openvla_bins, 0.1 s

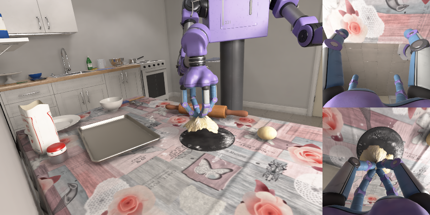R 146 24 702, 10 96 27, 21 24 -95, 8, tips 0 -16 174, 14 -1 174, 0 12 174, -13 -1 173. L 727 -26 546, 10 95 30, -99 10 4, 195, tips 0 110 179, 110 0 179, 0 -110 179, -110 0 179. Camera 349, -11 -95 -30

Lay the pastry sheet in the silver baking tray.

127 125 127 127 128 127 0 128 128 128 128 128 128 128 128 128 128 128 128 128 128 128 128 128 128 255 128 128 128 128 128 128 128 128 128 128 128 128
